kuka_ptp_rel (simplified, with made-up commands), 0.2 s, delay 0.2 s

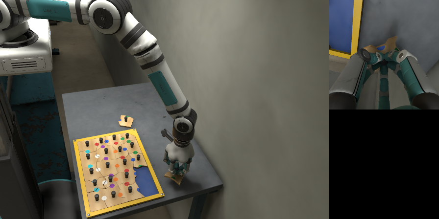R joints 35 77 69 0 34 -1, 562 -353 911, 0 0 -100, 82 -57 0, 10, tips 0 -13 146, 12 -4 146, 7 11 146, -8 10 146, -13 -4 145. Torso joints 966. Base. Camera 219 -977 1751, 31 73 -62, 94 -32 9

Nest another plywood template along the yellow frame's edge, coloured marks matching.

PTP_REL {A1 0.84, A2 -3.94, A3 10.75, A4 -0.06, A5 -6.77, A6 -15.83}
GRIP(0.0)
SET_thumb({thumb_x 0.0, thumb_y 3.6, thumb_z -2.6})
SET_index({index_x -4.1, index_y 1.2, index_z -3.2})
SET_middle({middle_x -2.5, middle_y -2.9, middle_z -3.0})
SET_ring({ring_x 2.0, ring_y -2.9, ring_z -3.0})
SET_little({little_x 3.5, little_y 1.0, little_z -2.6})
